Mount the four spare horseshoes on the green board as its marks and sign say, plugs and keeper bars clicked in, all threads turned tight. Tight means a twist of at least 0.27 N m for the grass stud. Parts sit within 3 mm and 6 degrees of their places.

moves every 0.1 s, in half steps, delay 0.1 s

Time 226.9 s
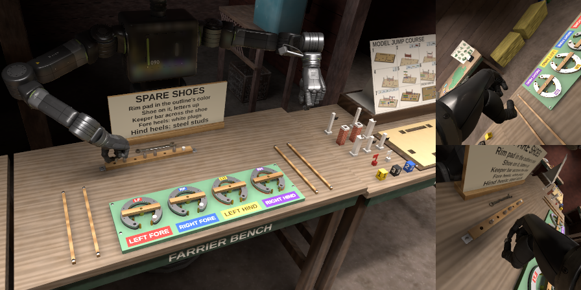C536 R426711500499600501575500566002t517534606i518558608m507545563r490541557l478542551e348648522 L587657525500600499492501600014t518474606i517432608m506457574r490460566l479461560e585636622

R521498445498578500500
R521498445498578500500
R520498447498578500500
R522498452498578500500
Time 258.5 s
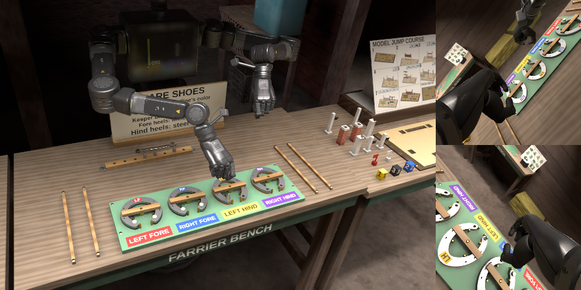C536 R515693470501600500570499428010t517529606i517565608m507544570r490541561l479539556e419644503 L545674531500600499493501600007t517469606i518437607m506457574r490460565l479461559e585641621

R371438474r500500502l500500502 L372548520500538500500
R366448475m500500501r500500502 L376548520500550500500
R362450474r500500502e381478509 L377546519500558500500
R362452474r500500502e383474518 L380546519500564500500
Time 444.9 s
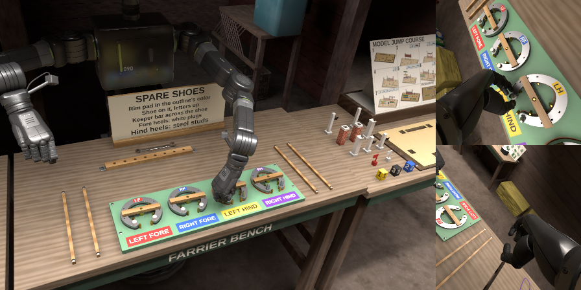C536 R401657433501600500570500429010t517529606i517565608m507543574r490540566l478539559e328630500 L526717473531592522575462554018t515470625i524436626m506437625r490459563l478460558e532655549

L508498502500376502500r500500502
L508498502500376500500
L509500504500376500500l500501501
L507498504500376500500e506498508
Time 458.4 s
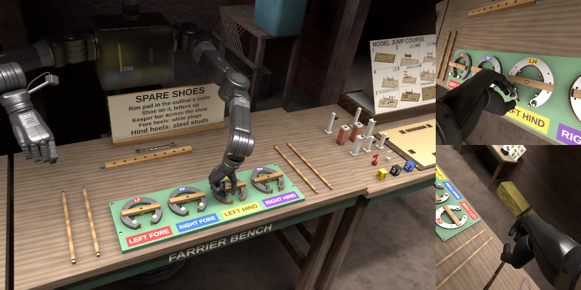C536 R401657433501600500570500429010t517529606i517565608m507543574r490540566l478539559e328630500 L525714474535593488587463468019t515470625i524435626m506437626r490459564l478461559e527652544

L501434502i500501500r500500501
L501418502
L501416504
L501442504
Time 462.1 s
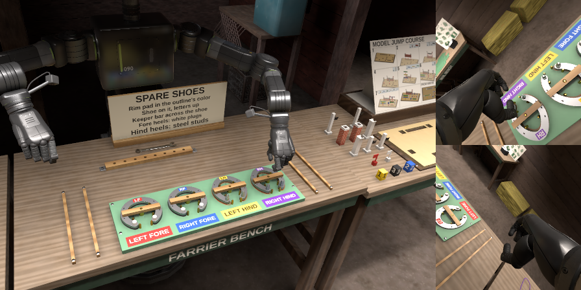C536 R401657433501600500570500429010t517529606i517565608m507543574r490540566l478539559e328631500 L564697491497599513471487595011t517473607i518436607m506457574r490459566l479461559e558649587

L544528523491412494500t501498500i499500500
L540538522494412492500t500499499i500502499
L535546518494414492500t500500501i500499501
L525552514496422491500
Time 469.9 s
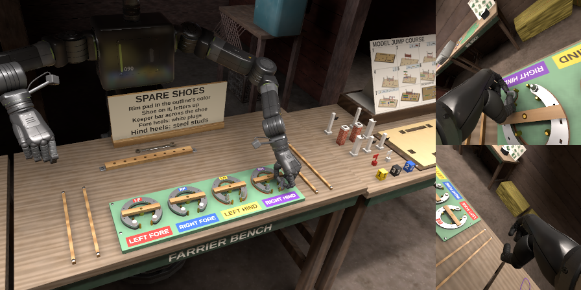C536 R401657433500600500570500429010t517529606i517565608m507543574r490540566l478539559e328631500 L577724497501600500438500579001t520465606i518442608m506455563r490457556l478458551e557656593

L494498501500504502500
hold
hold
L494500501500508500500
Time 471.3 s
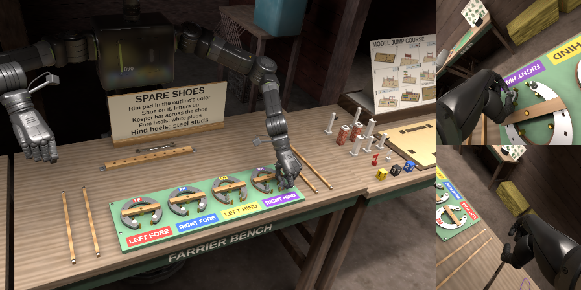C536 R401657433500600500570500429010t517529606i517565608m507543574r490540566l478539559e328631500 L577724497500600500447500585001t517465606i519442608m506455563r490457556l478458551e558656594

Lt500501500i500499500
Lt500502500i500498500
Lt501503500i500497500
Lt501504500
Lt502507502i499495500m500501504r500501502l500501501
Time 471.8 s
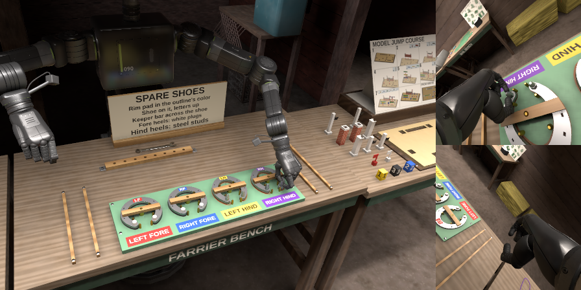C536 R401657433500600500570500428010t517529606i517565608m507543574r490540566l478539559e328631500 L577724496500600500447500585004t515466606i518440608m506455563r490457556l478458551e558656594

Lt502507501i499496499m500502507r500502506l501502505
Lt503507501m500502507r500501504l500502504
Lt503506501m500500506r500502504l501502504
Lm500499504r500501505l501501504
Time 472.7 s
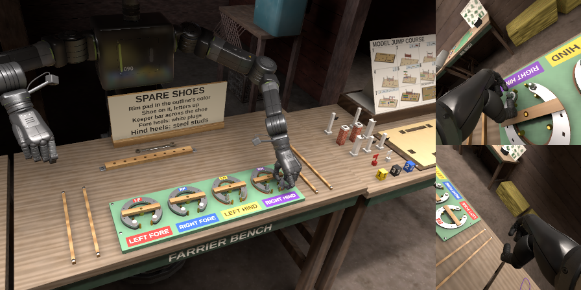C536 R401657433501600500570500429010t517529606i517565608m507543574r490540566l478539559e328631500 L577723496500600500448500585012t519473606i518436608m506456574r490460565l479460559e558656593

hold
L499500504
L499490504t499500500
L499478504500498500500
L501476502500482500500t499499500
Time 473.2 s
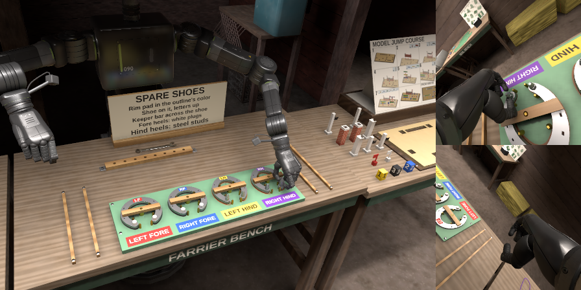C536 R401657433501600500570500429010t517529606i517565608m507543574r490540566l478539559e328631500 L576723496500600500448500585012t518473606i518436608m506456574r490460566l479461560e558656594

L501484502500464500500t500498500
L500494502500444498500e493502476
L500496502500432498500
L500494500500434498500t500499500
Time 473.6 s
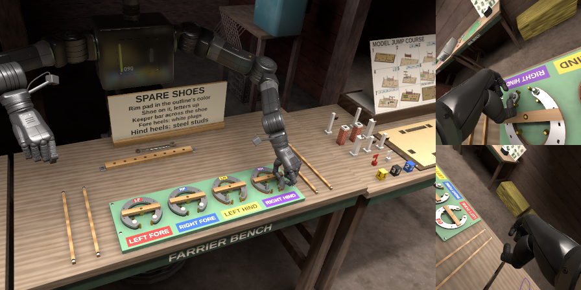C536 R401657433500600500570500429010t517529606i517565608m507543574r490540566l478539559e328631500 L577720497500600501430499572010t518471606i518436608m506456574r490460566l479461560e557655592

L500496502500446500500
L499508504500468500500
L499518504500486500500
L500522502
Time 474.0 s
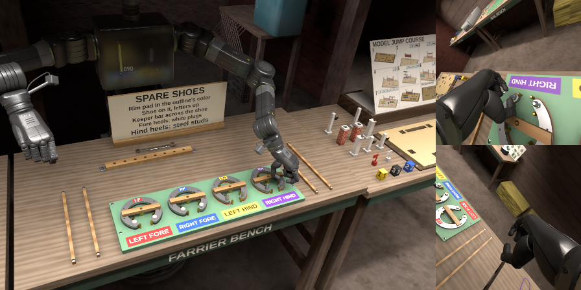C536 R401657433501600500570500429010t517529606i517565608m507543574r490540566l478539559e328631500 L577720496500600500409500542009t518470606i518436608m506456574r490460566l479461560e555657586

L501516502
L500510502
hold
hold
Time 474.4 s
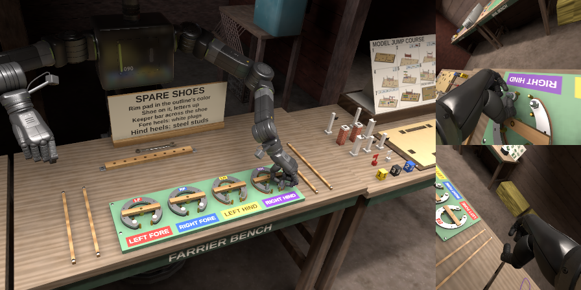C536 R401657433501600500570500429010t517529606i517565608m507543574r490540566l478539559e328631500 L577724497500600501408500540009t518470606i518436608m506456574r490460566l479461560e554659585

hold
L500498502498496500500t500495500i501505500
L500498502498492500500
Li501505500
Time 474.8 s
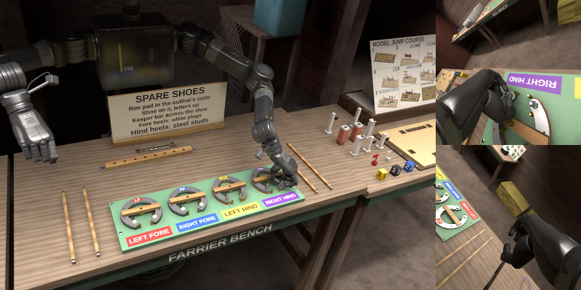C536 R401657433501600500570500428010t517529606i517565608m507543574r490540566l478539559e328631500 L577724496500600500408500539006t518468606i518439608m506456574r490460566l479461560e554659585

Lt500503500i500505500
Lt500498498i500504498r500500499
Lt501487493i502512492m500500498r500500498l500500498
Lt502481490i503515489m500500497r500500497
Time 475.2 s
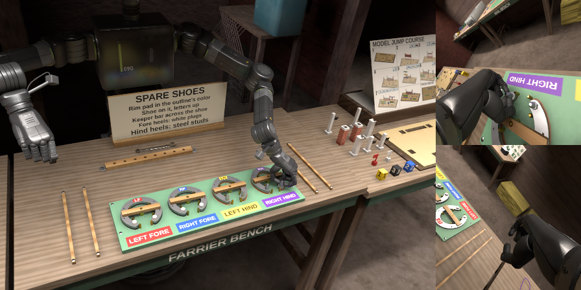C536 R401657433501600500570500429010t517529606i517565608m507543574r490540566l478539559e328631500 L577724496500600500407500537003t517468606i518442607m506456574r490460566l479461560e554660584

Lt502487493i503511493m500500497r500500497l501500497
L500496502500504500500t501488494i502511494m500500497r500500497
L498498500500510500500t501487493i500513493m500500497r500500497l501499498
L500498500500512500500t501488494i498511493m500500497r500500497l501500498
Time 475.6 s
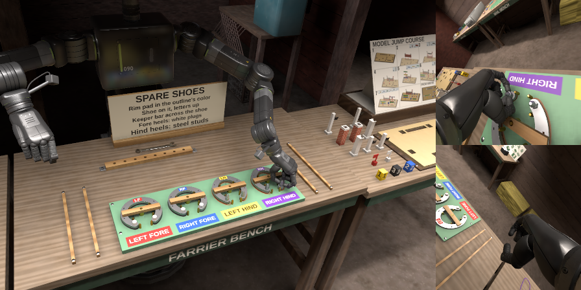C536 R401657433501600500570500429010t517529606i517565608m507543574r490540566l478539559e328631500 L576724496500600500408500539002t517466606i520442608m506456570r490460562l479461556e554660585

L500498502500512500500t504486492i503514491m500500497r500500497l500500498
L500498502500512500500t504483491i504516490m500500497l500500498
L500498502500512500500t504481489i504518488m500500497r500499497l500500498
L500498500500512500500t504479487i505520486m500500497l500499498
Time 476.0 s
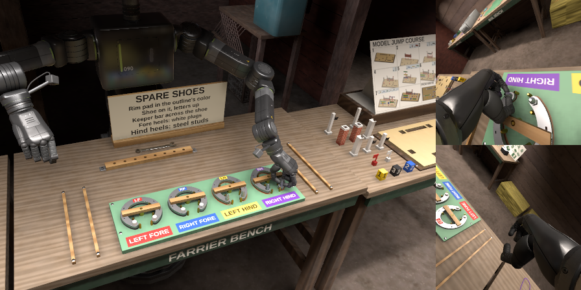C536 R401657433501600500570500429010t517529606i517565608m507543574r490540566l478539559e328631500 L577724496500600500412500547002t517466606i518442608m507456566r490460559l479460554e555659586

L500498500500512500500t504477485i505522483m500499498l500499498
L498498500500514500500t504476484i506523482r500499499
L500498502500514500500t504475483i506524482m500499499l500499499
L500498502500512502500r500499499
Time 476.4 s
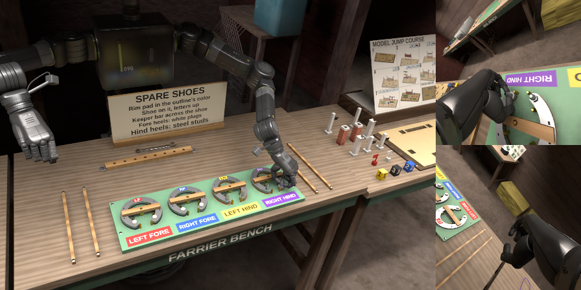C536 R401657433501600500570500429010t517529606i517565608m507543574r490540566l478539559e328631500 L577724496501600500416501555002t518465606i518442608m507455563r490459557l478459552e555659588

L500498502500512502500
L498498501500512500500t502478486i505521484r499499499
L498498501500512500500t501482490i504518488m500499498r499499498l500499499
L498498500500514500500t500487493i503514491
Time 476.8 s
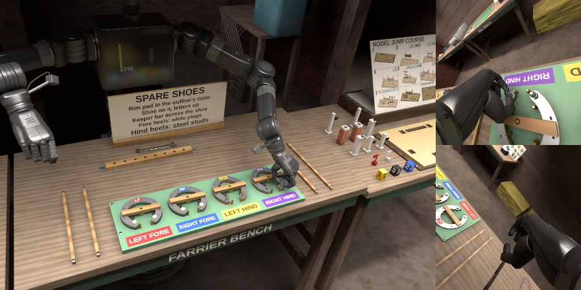C536 R401657433501600500570500429010t517529606i517565608m507543574r490540566l478539559e328631500 L577724496500600500421501562002t519465606i518442609m507455562r490458556l478458551e556658589

L498498500500514500500t500486492i503515490m500500499r500498499
L498498500500514500500t501483490i504518488m500501501r500499500
L498498500500512500500t501481488i504520486
L498498500500514500500t501478486i505522484r500500501
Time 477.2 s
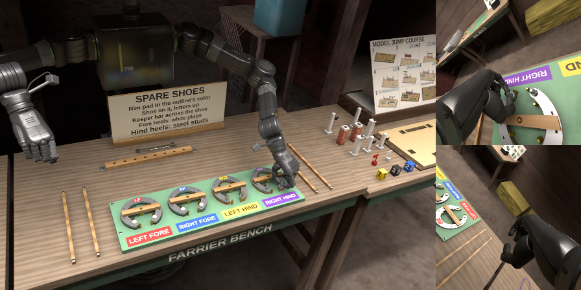C536 R401657433500600500570500429010t517529606i517565608m507543574r490540566l478539559e328631500 L577724496500600500427500569002t519466606i519442609m507455562r490457555l478457550e556658591

L498498501500512500500t502476484i506523482l500501501e503490503
L498498501500508500500t502475483i506524480
L498498500500504500500
Ll501500500
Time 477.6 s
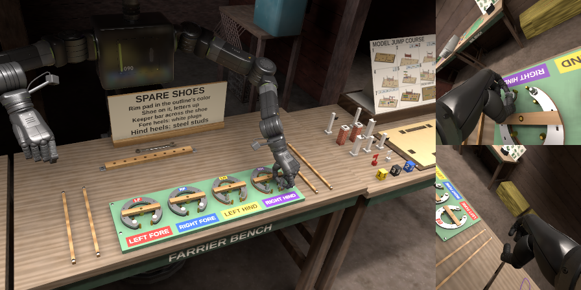C536 R401657433500600500570500429010t517529606i517565608m507543574r490540566l478539559e328630500 L577724496500600500432500573002t519466607i518442609m507455562r490457556l478458551e557656591

hold
hold
L498498500500506500500
L498498500500510500500
L498498500500512500500
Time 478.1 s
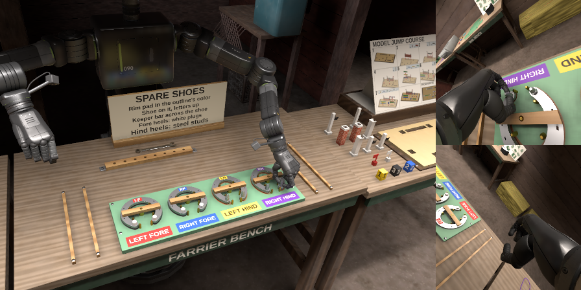C536 R401657433500600500570500429010t517529606i517565608m507543574r490540566l478539559e328630500 L577724496500600500433500574002t520466607i518442609m507455562r490457556l478458551e557656591

L498500500500512500500
hold
hold
hold
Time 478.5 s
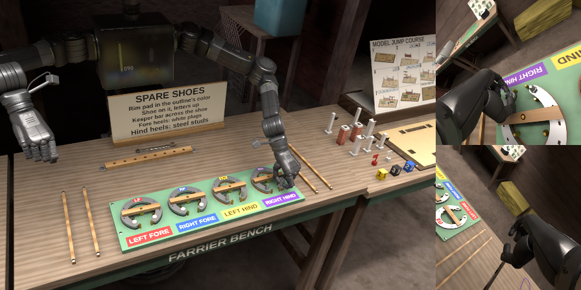C536 R401657433500600500570500429010t517529606i517565608m507543574r490540566l478539559e328630500 L577724496500600500438500578002t520466607i518442609m507455562r490457556l478458551e557656592

L498500500500506500500
L498500500500510500500t500475483i506525479
L498500500500514500500
L496500499498512500500
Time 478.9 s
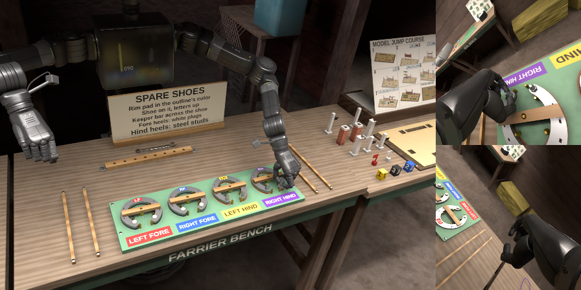C536 R401657433500600500570500429010t517529606i517565608m507543574r490540566l478539559e328630500 L577724496500600500441500581002t521466607i518442609m507455562r490457556l478458551e557656592

L496500499498508500500
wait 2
Lt499480488i505520485
Lt499493497i502508496
Lt500501500i500499500
hold
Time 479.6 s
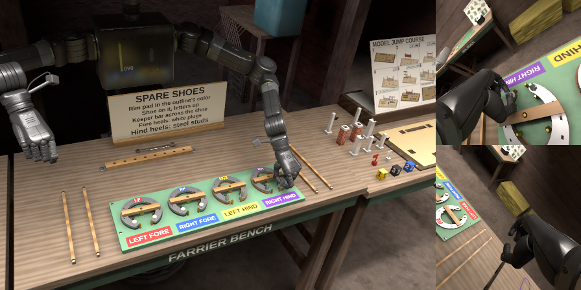C536 R401657433500600500570500429010t517529606i517565608m507543574r490540566l478539559e328630500 L577724496500600499444501583002t521466607i518442609m507455562r490457556l478458551e558656593

L498500501502502500500t500502500i499498500
L500498502t501503500i500497500
Lt500506500i499494499m500501502r500501501l500501501
L499498504t498506500m500501506r500500503
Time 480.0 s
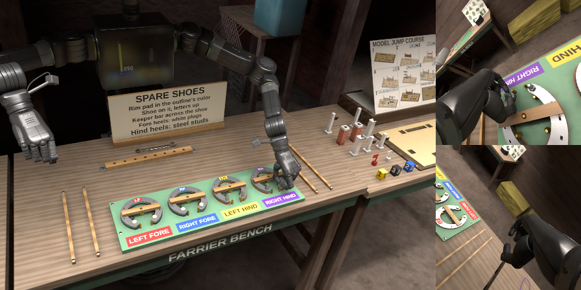C536 R401657433500600500570500428010t517529606i517565608m507543574r490540566l478539559e328630500 L576724495500600500445500584005t521467607i518440609m507455562r490457556l478458551e557656592

Lt497506500i500498499m500500507r500501504l501502505
Lt496506501m500500506r500503504l501501503
Lt496507502m500500506r500502505l501501506
L500498508t496507502r500500504
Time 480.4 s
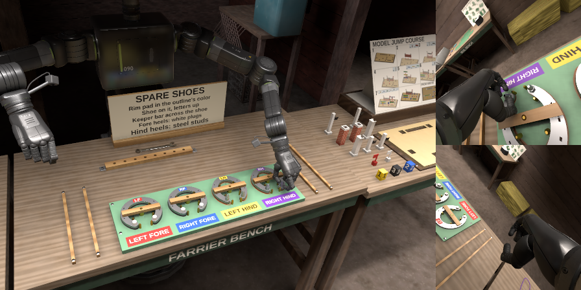C536 R401657433500600500570500428010t517529606i517565608m507543574r490540566l478539559e328630500 L576724495499600500445500584008t519469605i518436608m507456569r490459560l479460555e557655592

Lt496508502m500500503r500499503l500501504
Lr500500502
L502502509t497507501l500500501
Lr500501501
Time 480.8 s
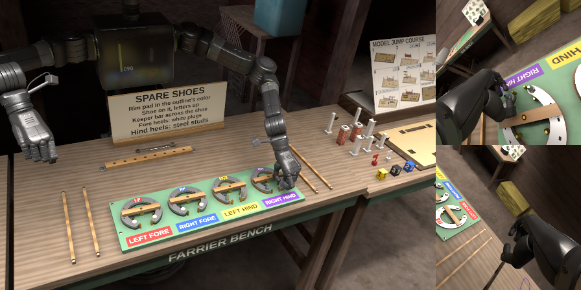C536 R401657433501600500570500428010t517529606i517565608m507543574r490540566l478539559e328630500 L576723495500600500445500583011t517472606i518436608m507456574r490459565l479461559e557655592

Lt499503500
Lt500501500r500500501
hold
Lt501500500
L501496504t501499499
L501484504t501498499
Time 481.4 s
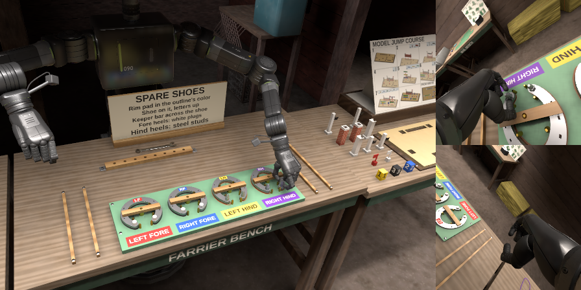C536 R401657433501600500570500429010t517529606i517565608m507543574r490540566l478539559e328630500 L576723496500600500445499583014t516475606i518436608m507456574r490460566l479461560e558655593

L501476502499492498500
L501478502498474500500t501497500
L501488502498452500500t501497500
L500494502500432500500t501498501
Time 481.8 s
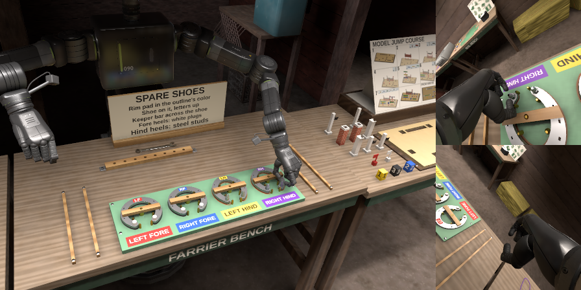C536 R401657433500600500570500429010t517529606i517565608m507543574r490540566l478539559e328630500 L577720496500600500436500577011t517472605i518436608m507456574r490460566l479461560e558655593

L501496502500426500500e486512456
L501496502500432500500
L501500504500450498500
L499512504500472500500
